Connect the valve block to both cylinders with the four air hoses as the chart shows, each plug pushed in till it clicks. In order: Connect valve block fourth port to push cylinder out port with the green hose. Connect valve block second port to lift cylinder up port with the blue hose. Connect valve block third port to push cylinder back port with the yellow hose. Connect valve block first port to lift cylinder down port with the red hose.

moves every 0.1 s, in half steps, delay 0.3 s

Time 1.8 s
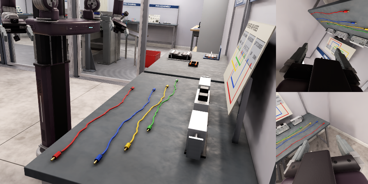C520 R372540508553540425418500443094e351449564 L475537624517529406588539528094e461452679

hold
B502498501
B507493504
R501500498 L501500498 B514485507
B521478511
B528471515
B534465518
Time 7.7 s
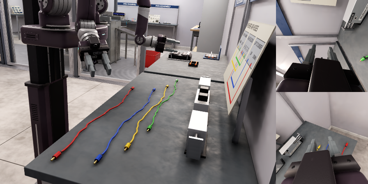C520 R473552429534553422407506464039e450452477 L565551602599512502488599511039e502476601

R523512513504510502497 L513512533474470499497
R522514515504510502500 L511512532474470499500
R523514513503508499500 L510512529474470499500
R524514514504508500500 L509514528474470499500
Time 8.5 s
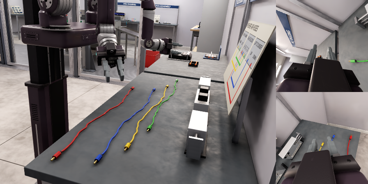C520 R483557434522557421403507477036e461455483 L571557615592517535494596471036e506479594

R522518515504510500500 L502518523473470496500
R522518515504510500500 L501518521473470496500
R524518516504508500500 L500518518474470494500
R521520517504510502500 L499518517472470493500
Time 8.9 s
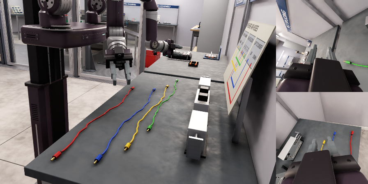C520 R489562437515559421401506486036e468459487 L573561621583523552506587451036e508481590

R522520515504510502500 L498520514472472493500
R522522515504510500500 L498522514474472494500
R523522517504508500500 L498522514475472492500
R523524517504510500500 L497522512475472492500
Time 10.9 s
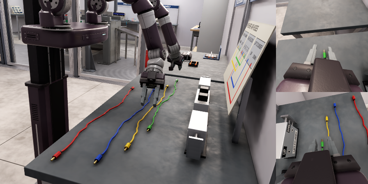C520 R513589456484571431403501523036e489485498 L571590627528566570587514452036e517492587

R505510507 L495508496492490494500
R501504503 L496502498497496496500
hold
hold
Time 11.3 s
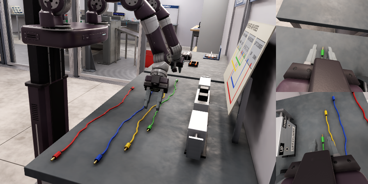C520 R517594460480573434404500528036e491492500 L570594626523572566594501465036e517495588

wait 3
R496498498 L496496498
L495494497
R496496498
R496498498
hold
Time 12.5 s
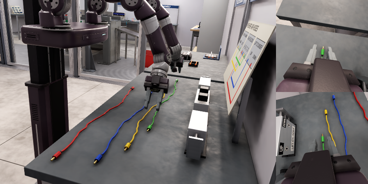C520 R516594460481573434404500528036e491492500 L570594625523572566594500466036e517495588

R496554480501504498500 L510550494499498497500
R495544487 L506540496499498497500
R494532490500502500500 L502530496
R495520496 L499518497
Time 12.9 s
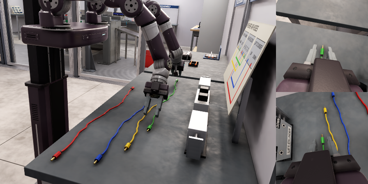C520 R516603456478573435405500532036e492502497 L572602625522572566595501468036e519505587

R496514498 L498512499
R500508500 L498506499
R498506499 L498504499
R498504499 L498502499
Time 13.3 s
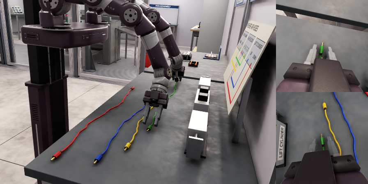C520 R515609455477573435406499533036e492508496 L573609624522572566595500469036e518511587

R498502499 L498502499
R498502499 L498502499
R498504499 L498502499
hold
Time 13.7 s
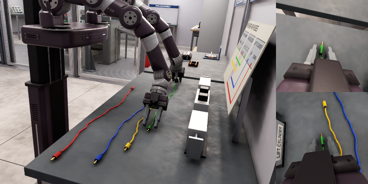C520 R515611455477573435406499533036e492509496 L573610624522572566595500469036e518513587

hold
L496500498
R496500498501500498464 L495498496500500500464
hold
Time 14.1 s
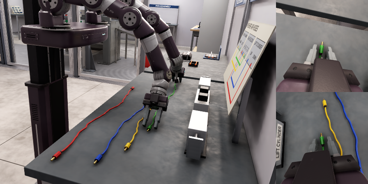C520 R515611455477573435406500533036e491510496 L573610624522572566595499469036e518513587

hold
hold
R499500497 L496496498
R500490500500496500500 L496488494500504500500
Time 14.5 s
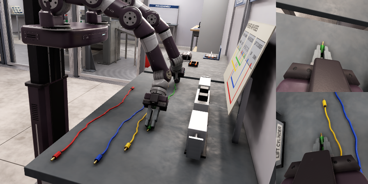C520 R515611455477573436406500533013e491510496 L573610624522572566595499469013e518513587

R504476502500490500500 L499474488500510500500
R508450506500480500500 L499448479500518500500
R510432511500472500500 L499432471500526500500
R517434515500466500500 L497432459500532500500
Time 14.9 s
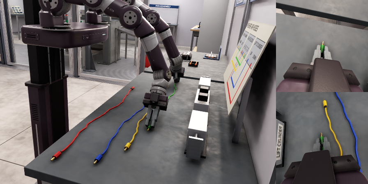C520 R516610455479573435405500531013e491509496 L573609623523572566594499467013e518512587

R522446519500464500500 L498444448499536502500
R530460521500462500500 L502460441499538502500
R534472523500462500500 L503472437500540500500
R534480525500462500500 L502480435500540500500e476478482
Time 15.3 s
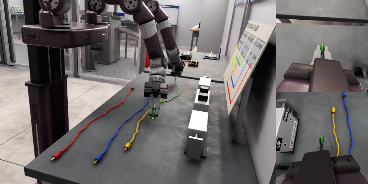C520 R520597458496573432400500507013e490492499 L573596615538572558584499446013e515494584

R534486527500462500500 L500486431500538500500e473486483
R532488526500460500500 L499488433500538500500
R531492528500460500500 L499492433500538500500
R532492531501460498500 L498492430500540500500
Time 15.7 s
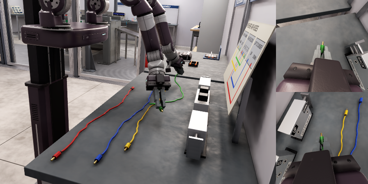C520 R528592463514573433402500479013e489487502 L574591601553572546566500425013e510488580

R530496530501462498500 L496494429498540499500
R529496532501462498500 L494496429497540501500
R527498533500460500500 L493498430497538501500
R524500534500460500500 L491500431500538500500
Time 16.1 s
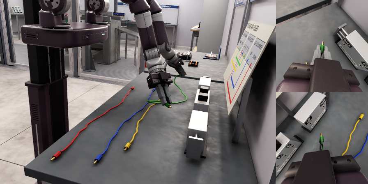C520 R534591469531573439411500455013e487485504 L574590589562572532545501411013e507487577

R524502534500460500500 L489502430500540500500
R524502534501460498500 L489504430498540499500
R523504535501462498500 L489504430498538499500
R524506534501462498500 L491506431498540499500
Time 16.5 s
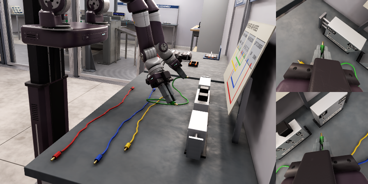C520 R540592477548573451429499429013e485485504 L572590573569572511516501401013e502486574

R526510530500460500500 L493510435497540501500
R532518522502462501500 L503518444497536501500
R533526514502468501500 L513526453498532499500
R530526503501476498500 L519526469500524500500
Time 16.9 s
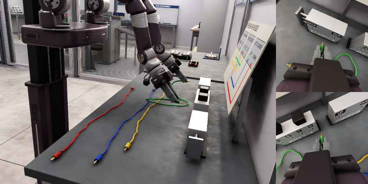C520 R545593483559573464448500414013e484486504 L571592560570572494491500400013e500488573

R521520497501484498500 L519520484500516500500
R511510496e503516490 L511508496e503522508
hold
hold
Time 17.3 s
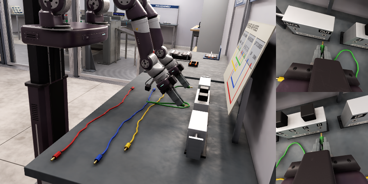C520 R551598485564573477467500406013e484491500 L574597552567572480472500404012e501494573

L498496499
hold
hold
hold
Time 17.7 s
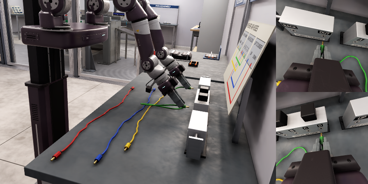C520 R552599485565573479469500405013e485493499 L575598552566572479470500405012e501497574

hold
L499498502
hold
hold
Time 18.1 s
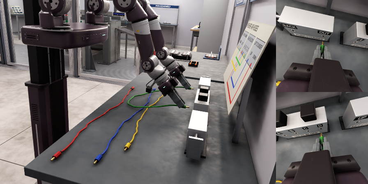C520 R552599485565573479469500405013e485493499 L575598552566572479470500405012e501497574

hold
R504500495499500502500 L506498496
R511500490501498503500 L516498494
R513500491 L518498495
R510500494 L513498495
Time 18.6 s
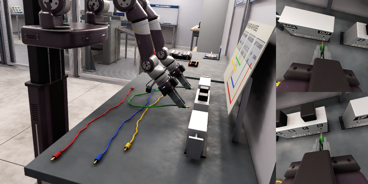C520 R553599485565573479469500405013e485494499 L576598552566572479470500405012e502497574

R509498495 L509496495
R508496497 L506496496
R506496496 L506496496
R506498496 L508498497
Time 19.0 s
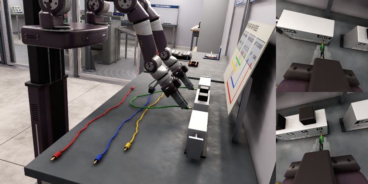C520 R556600483564574480470500405013e486495497 L579598551566572479470500405012e503499573

R509498495 L509498495
R512498494 L511498496
R514498493 L512498494498502499500
R517498493 L514498493
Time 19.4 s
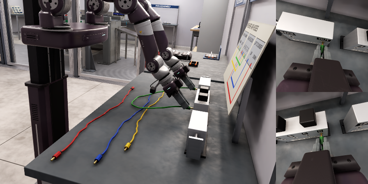C520 R557600483564574480470500405013e486495497 L581598550566572479470500405012e504500573

L513498495499500497500
hold
hold
R512498494 L511496496
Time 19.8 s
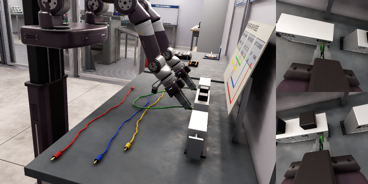C520 R559600482564575480470500405013e487496496 L583598550566572478469500405012e505500573

R516496494499502497500 L514496493
R519496493 L519496493499500497500
R521496492 L522496491
R527496491498500495500 L525496490
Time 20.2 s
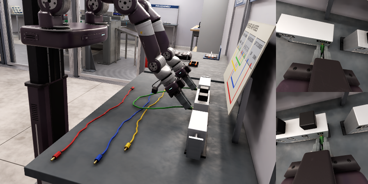C520 R559600482563575480470500405013e487496496 L583598550566572478469500405012e505501573

R529496490 L528496489
R532496489 L532496489498500495500
R527496491 L529496490
hold
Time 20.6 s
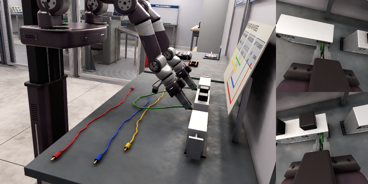C520 R560600482563575480470500405013e488497496 L584598549566572478469500405012e506502573

hold
R516496494 L516496494
R505498498498500495500 L504496497500500496500
R498498499499500497500 L497496501499500497500
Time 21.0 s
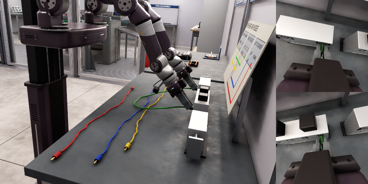C520 R560600482563575480470500405013e488497496 L584598549565573479469500405012e506502573

R493498501 L493496501
R493498501 L493496501
hold
L493496501
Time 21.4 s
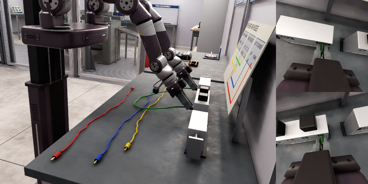C520 R560599482563575480470500405013e487496496 L584598549566572478469500405012e505501573

hold
R493498501500500500523 L493496501500500500523
hold
R491496500 L493494501
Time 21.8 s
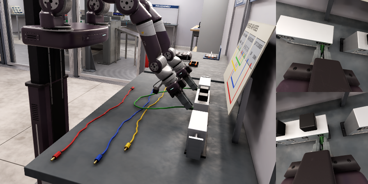C520 R560599482564574480470500405013e487496496 L584598549567571478469500405012e505500573

R496494500 L495494502
R497494501500502500500 L496494500502498501500
R495488502500504500500 L493490501502496501500
R487480500500506500500 L487480505500494500500
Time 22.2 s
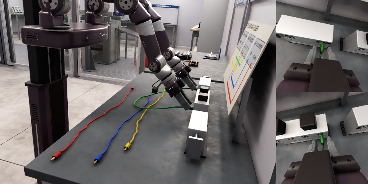C520 R559599482564574480470500405036e487496497 L583597549567571478469499405035e505500573

R467464495500514500500 L475462510500486500500
R449452487500522500500 L462450515500478500500
R437456465500532500500 L454456518500470500500
R427474443500536500500 L453472520500464500500
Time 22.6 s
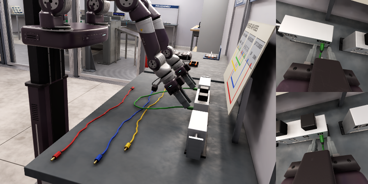C520 R557596482563574477466500406036e487493497 L581595550567572481473500404035e503497573

R424486428500540500500 L453486520502460501500
R424494422500540500500 L456494519501460503500
R423498419498540499500 L455498520501460503500
R421500420498540499500 L455498520502460501500
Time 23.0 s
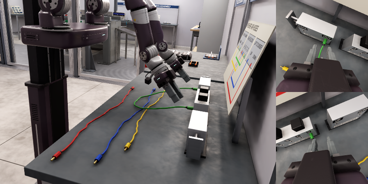C520 R542589472555574462443501418036e483481496 L571587554570572498498499400035e499485568

R419500419498540499500 L453498520502460501500
R421500420499540502500 L453500520502462501500
R422502418499540502500 L454502518500460500500
R422502418497540501500 L454504518500460500500
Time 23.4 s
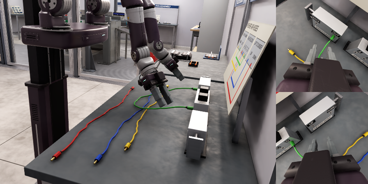C520 R527589456544574449423501436036e480479490 L562587558566573517526499403035e497482562

R419504419498540499500 L451504519502460501500
R419504419498540499500 L452504517502460501500
R419504419498540499500 L452504517499460502500
R420504422497542501500 L452506517499460502500
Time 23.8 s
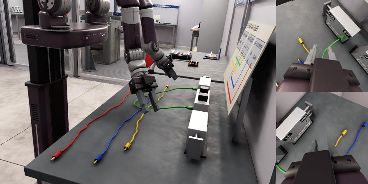C520 R511589439527574438408500460036e478479481 L553588561559573535551499414035e496481556

R421504424499542502500 L452506517500460500500
R423504425499540502500 L452508517500462500500
R423506425498540499500 L452508517500462500500
R423510430498538499500 L454510518499460502500
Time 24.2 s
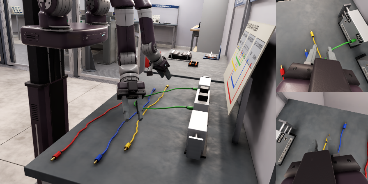C520 R495591423509574433401500487036e475480470 L543589564546574549573500432035e495482551

R429512440497536501500 L457514515499462502500
R441514452499532502500 L464516511500468500500
R458512467499524502500 L473514509500478500500
R474508481498516499500 L483510507500486500500
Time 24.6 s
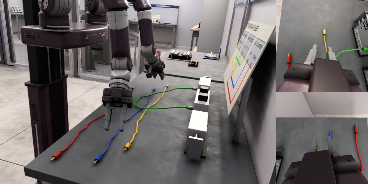C520 R482593410493573432401500511036e471482462 L534591567533574559587500452035e495483549

R486502493498508499500
hold
L498498504
hold
